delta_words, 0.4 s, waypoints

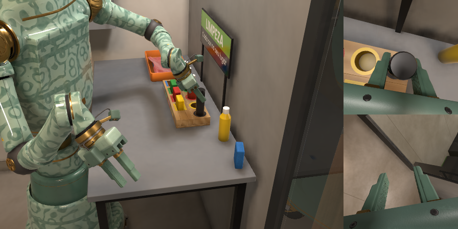R -105 549 608, 60 77 -23, 71 -64 -28, 41. L 116 644 1189, 57 82 10, 19 -1 -98, 33. Base. Camera 763, 0 52 85, 100 0 0

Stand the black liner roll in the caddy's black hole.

R right 0 L down 11 near 1 close 4 B500500500
